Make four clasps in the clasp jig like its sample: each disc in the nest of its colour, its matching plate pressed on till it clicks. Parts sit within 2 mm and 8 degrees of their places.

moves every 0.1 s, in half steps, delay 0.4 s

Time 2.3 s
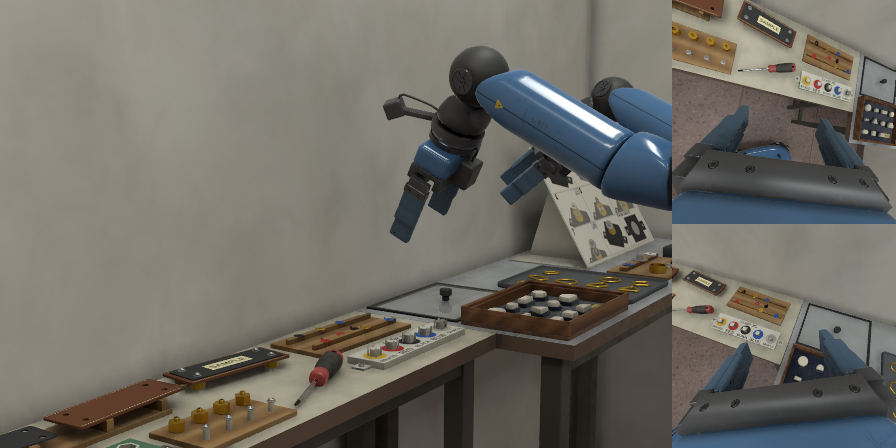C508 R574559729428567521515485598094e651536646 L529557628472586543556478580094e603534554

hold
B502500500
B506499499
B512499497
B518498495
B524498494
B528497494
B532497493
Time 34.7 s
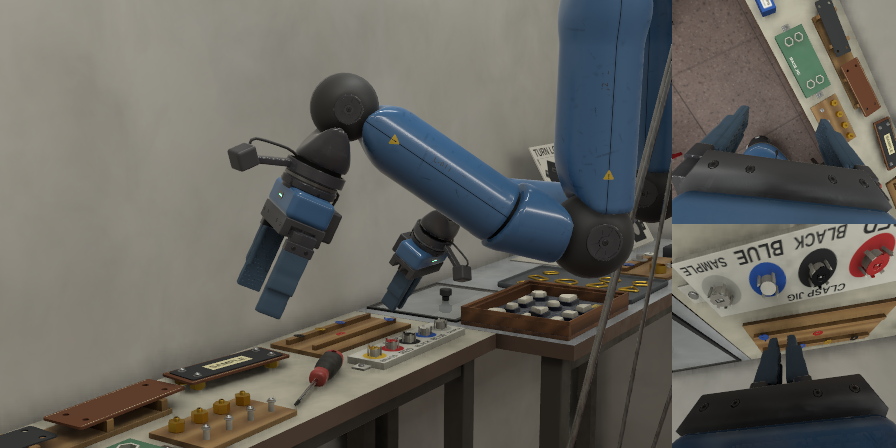C508 R524609728458586530441499419012e613551667 L479567556459591496474492596094e573551567

R499504504500500500500
hold
hold
hold
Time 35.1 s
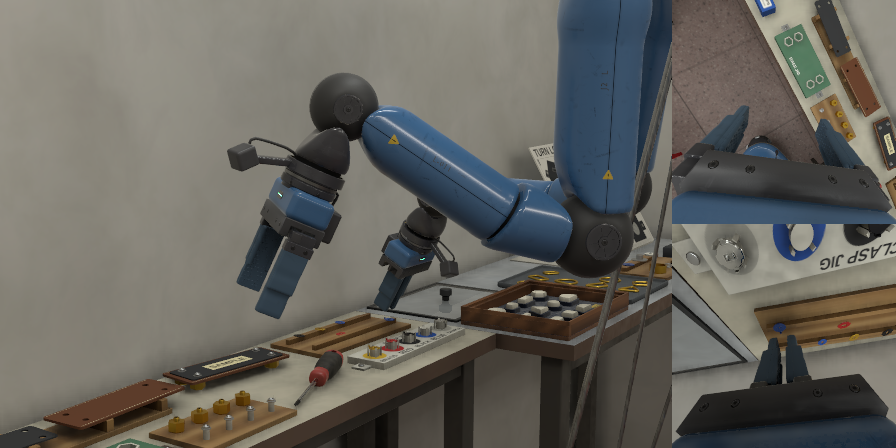C508 R522612737463588528440500420012e607550672 L479567557459591496474492596094e573551567

hold
R500500500
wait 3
R500502500
R500508500
R500512500
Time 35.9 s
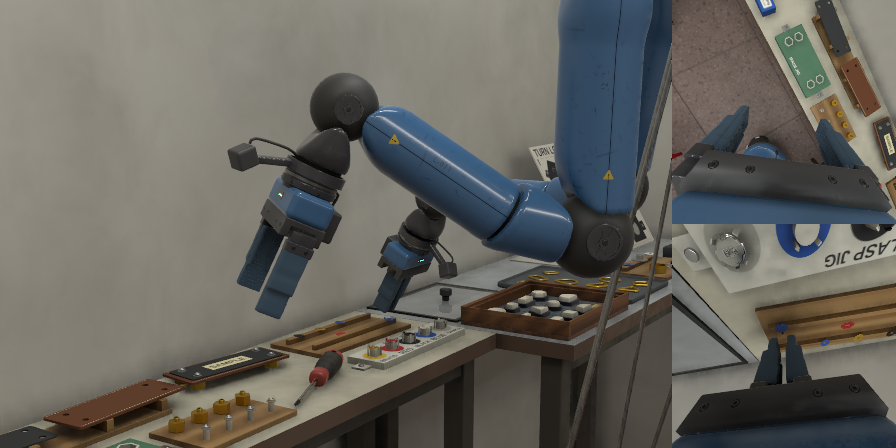C508 R522612737462588528440500420012e607550672 L479567556459591496474492596094e573551567

R500512500
R500510500
R500508500
hold
R501502498
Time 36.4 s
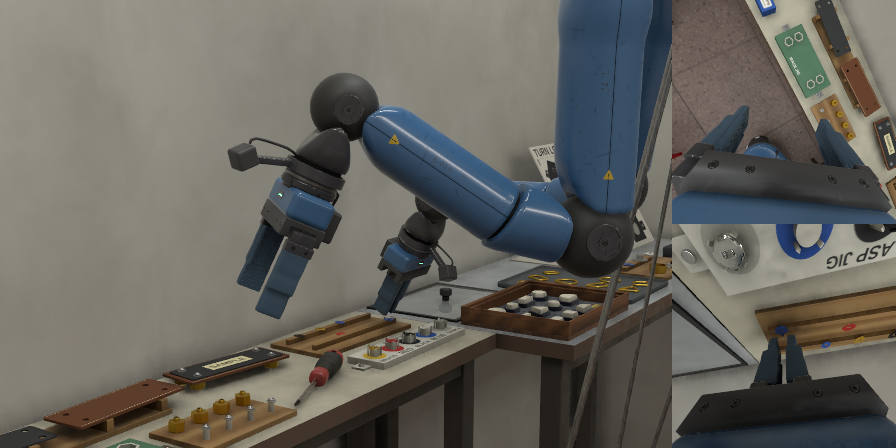C508 R522614737462588528440500420012e606550673 L479567556459591496474492596094e573551567

R501502498500502500496
hold
hold
hold
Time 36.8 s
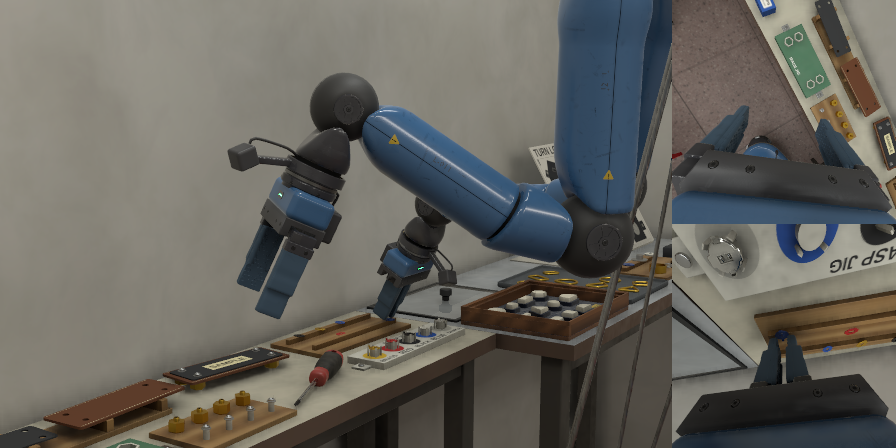C508 R522616737462588528440500420012e606550673 L479567556459591496474492596094e573551567

R500502500500500500497
R502496501
R501486498
R506474490500498500500
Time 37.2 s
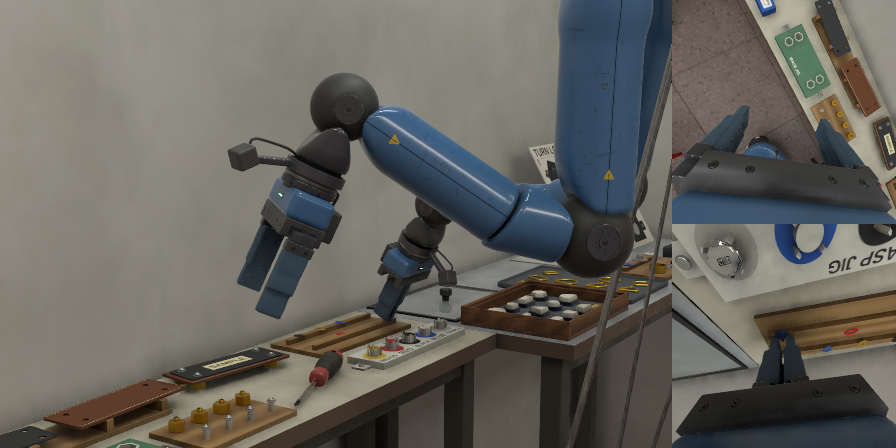C508 R522616737463588529439500421007e606550673 L479567556459591496474492596094e573551567

R516468474
R533472452500498500500
R544480435
R545492431500498500500
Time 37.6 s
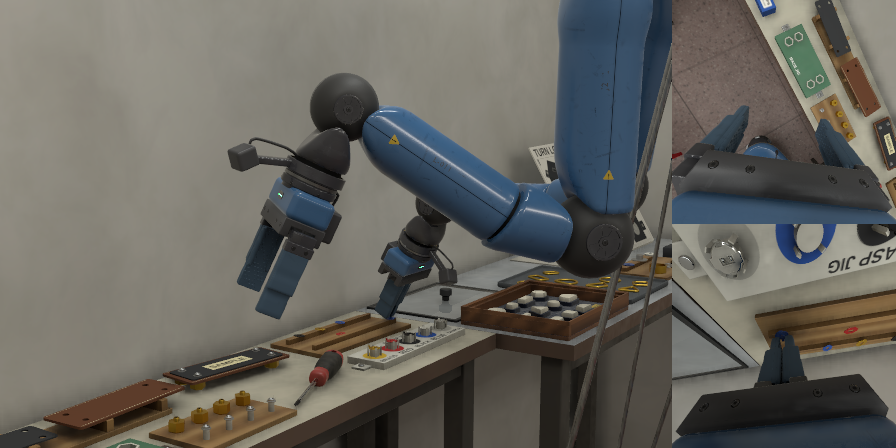C508 R522614737463588529439500421006e608550671 L479567557459591496474492596094e573551567

R541502438
R530508455500498500500
R519510471
R510508485
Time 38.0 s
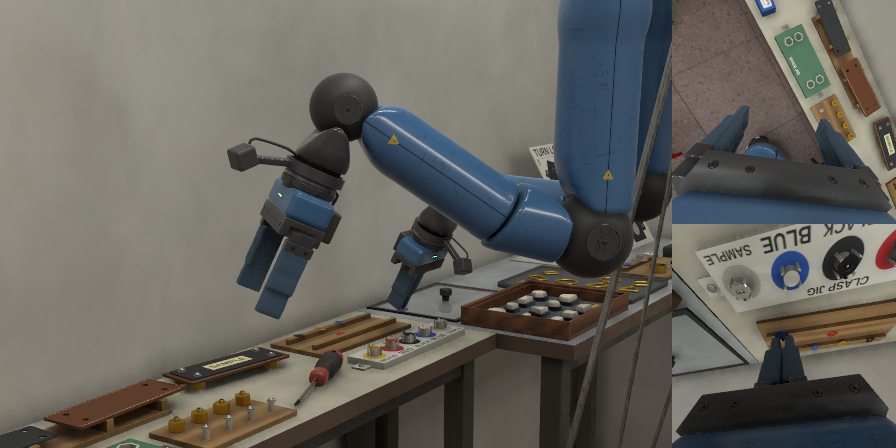C508 R530608726462588528440500420006e619551663 L479567556459591496474492596094e573551567

R502504494
R501502498
hold
hold
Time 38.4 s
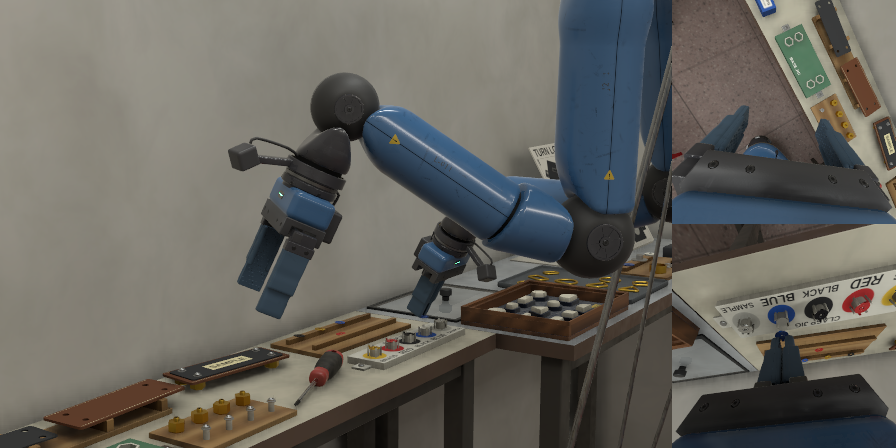C508 R536610717462588528441500419006e626550659 L479567556459591496474492596094e573551567

hold
hold
R500504500
R500506500498500499500
R501510498
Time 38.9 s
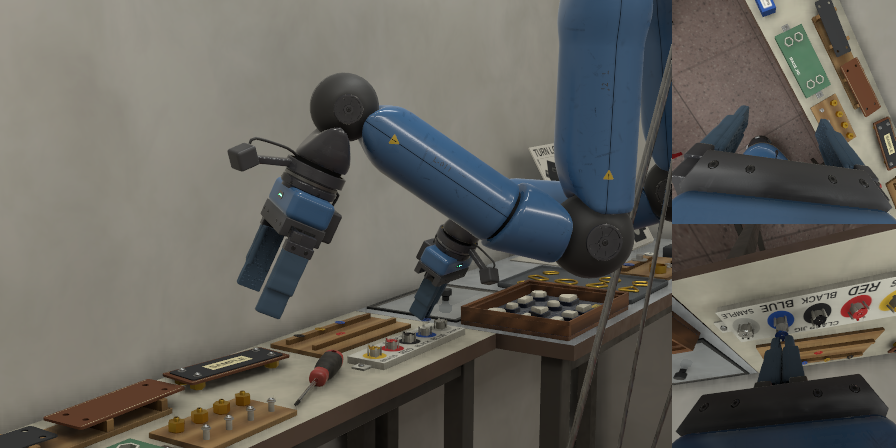C508 R536610716462588528441500419006e627550659 L479567556459591496474492596094e573551567

R501512498498500499500
R500510500
R499506502
R500504500
R500502500500500500506
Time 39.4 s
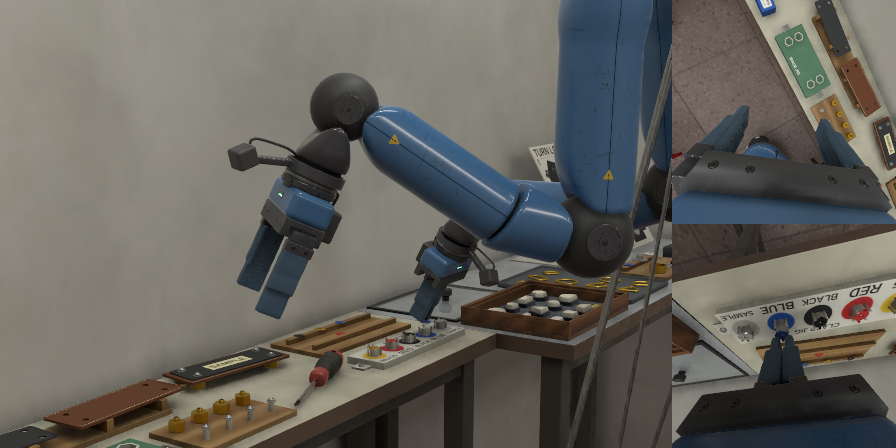C508 R536612716463589527441500419006e626550659 L479567556459591496474492596094e573551567

hold
hold
hold
hold
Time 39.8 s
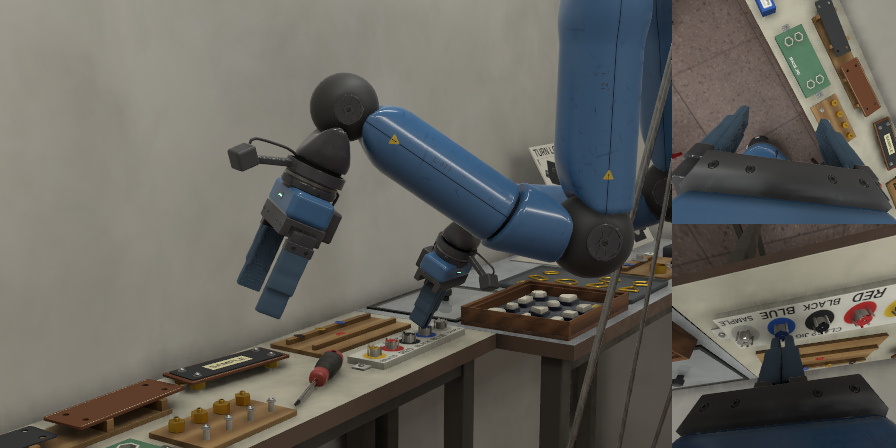C508 R536614716463589527441500419006e626550660 L479567556459591496474492596094e573551567

hold
hold
hold
R500492500
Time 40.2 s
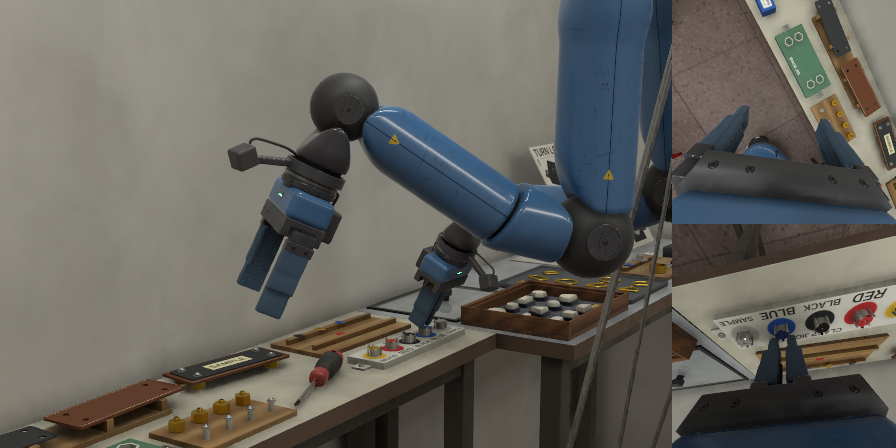C508 R536614716463589527441500419012e626550660 L479567556459591496474492596094e573551567

R498486499
R493484499500494500500
R487486500500486500500
R477488502499478502500
R470488501502472501514
R465490502502468501500
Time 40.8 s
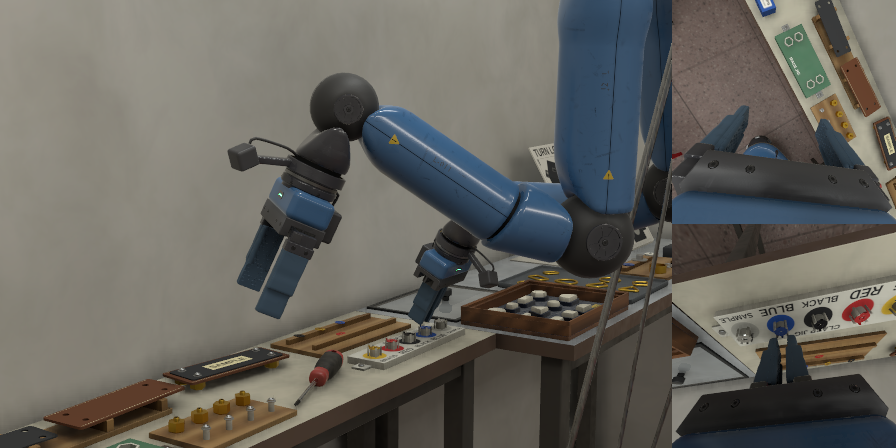C508 R535611716462589526443500418012e625550660 L479567556459591496474492596094e573551567

R460490501502466501500
R460492501500464500500
R460494501499464502500
R462496502500466503500
